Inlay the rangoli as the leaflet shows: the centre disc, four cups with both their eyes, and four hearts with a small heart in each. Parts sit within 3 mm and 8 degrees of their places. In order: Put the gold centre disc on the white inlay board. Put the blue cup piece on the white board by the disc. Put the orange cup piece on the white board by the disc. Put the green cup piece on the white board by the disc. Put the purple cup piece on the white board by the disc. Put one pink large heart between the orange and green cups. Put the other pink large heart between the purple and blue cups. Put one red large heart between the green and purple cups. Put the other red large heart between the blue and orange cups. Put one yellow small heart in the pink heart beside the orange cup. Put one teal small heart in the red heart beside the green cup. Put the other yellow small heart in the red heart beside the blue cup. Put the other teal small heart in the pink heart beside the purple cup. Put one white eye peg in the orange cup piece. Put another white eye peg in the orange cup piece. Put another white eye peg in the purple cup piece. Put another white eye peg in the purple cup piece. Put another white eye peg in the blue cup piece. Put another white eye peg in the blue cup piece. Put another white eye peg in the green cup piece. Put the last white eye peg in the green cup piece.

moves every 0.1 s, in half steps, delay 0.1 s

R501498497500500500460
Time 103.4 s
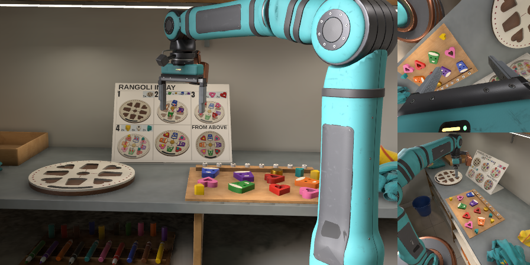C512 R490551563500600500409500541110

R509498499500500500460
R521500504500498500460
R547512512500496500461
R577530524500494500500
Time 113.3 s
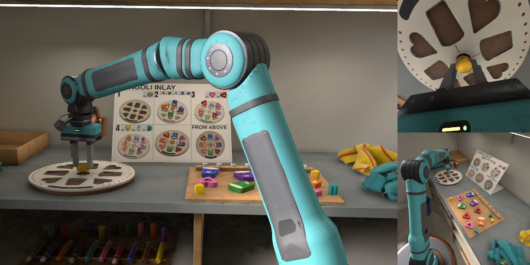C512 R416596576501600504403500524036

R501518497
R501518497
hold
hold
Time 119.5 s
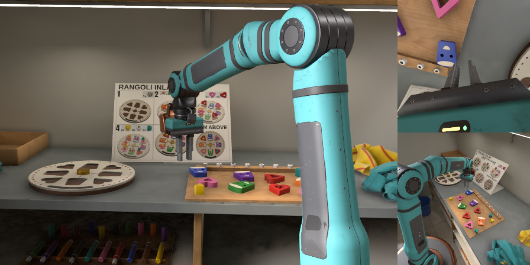C512 R490593588501600500416501446011

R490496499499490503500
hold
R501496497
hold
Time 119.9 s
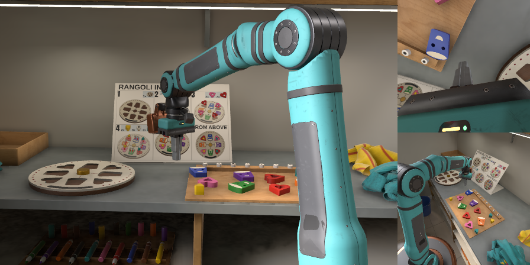C512 R485593588500600500425500434000

hold
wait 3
R510496497500508500540
R520498495500518500540
R543500493500538500540
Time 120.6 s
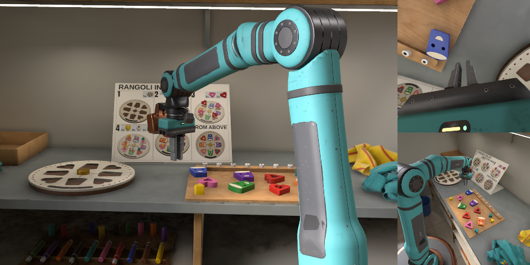C512 R486593588500600500422500437034

R564502490500554500524
R580506490500568500500
R583508488500572500500
R569508491500562500500
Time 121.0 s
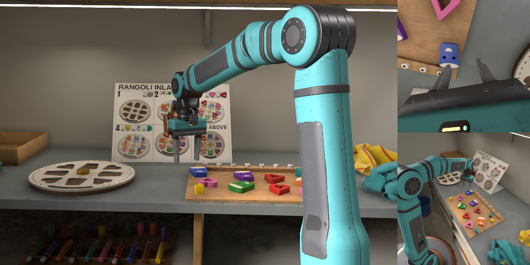C512 R495594587500600500409499460058

R551506493502546499500
R530502496502526499500
hold
hold
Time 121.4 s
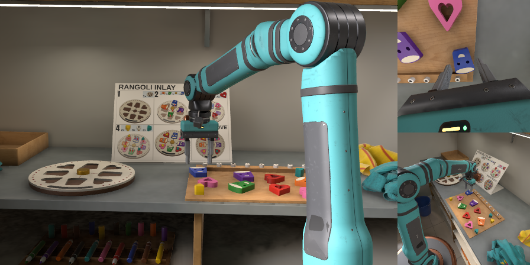C512 R503595587499600500401500483058

hold
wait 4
R501508497
R501518497
R501530497
